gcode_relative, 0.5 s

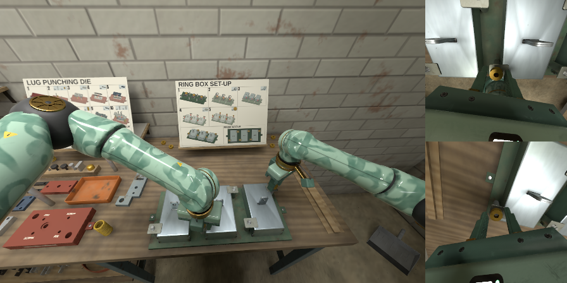R 434 -255 87, 0 1 -100, -50 87 1, 36. L 312 22 81, 1 2 -100, -20 -98 -2, 36. Base. Camera 137 -5 571, 76 -4 -65, -5 -100 0

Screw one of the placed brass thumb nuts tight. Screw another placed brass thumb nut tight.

T1 G91 G1 X-0.1 Y-0.2 Z-0.2 A-0.3 B-0.4 C60.0 S35.6
T2 G91 G1 X0.6 Y-0.3 Z0.2 A-1.2 B-0.5 C60.0 S36.0
